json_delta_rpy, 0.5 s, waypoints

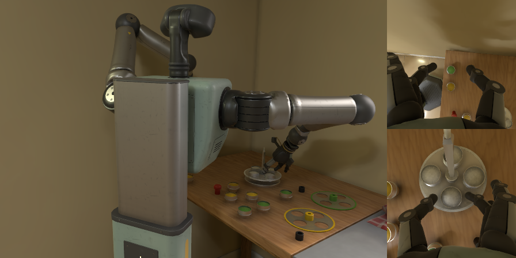R 593 -204 76, 31 49 -82, 84 -54 0, 55, tips 0 -38 145, 23 81 144, 0 35 146, -23 83 143. L 498 276 300, 24 44 -87, 87 -49 0, 59, tips 0 40 145, 23 -101 131, 0 -38 147, -23 -102 129. Base. Camera -836 -468 582, 88 41 -22, 42 -91 1

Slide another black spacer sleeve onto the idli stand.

{"right": {"position": {"x": -1.0, "y": -24.9, "z": 17.9}, "rotation": {"roll": -13.8, "pitch": 8.9, "yaw": 12.4}, "grip": 0.50, "thumb": {"thumb_x": 0.0, "thumb_y": -3.6, "thumb_z": 0.0}, "index": {"index_x": 0.0, "index_y": 21.6, "index_z": -13.9}, "middle": {"middle_x": 0.0, "middle_y": 4.3, "middle_z": 0.0}, "ring": {"ring_x": 0.0, "ring_y": 18.6, "ring_z": -12.7}}, "left": {"position": {"x": -0.3, "y": 0.2, "z": -0.1}, "rotation": {"roll": -0.1, "pitch": 0.0, "yaw": 0.0}, "thumb": {"thumb_x": 0.0, "thumb_y": 0.0, "thumb_z": 0.8}, "index": {"index_x": 0.0, "index_y": -3.0, "index_z": -2.9}, "middle": {"middle_x": 0.0, "middle_y": -0.3, "middle_z": 0.0}, "ring": {"ring_x": 0.0, "ring_y": 0.4, "ring_z": 0.4}}, "base": {"forward": 0.0, "left": -0.1, "turn_left": 0.0}}
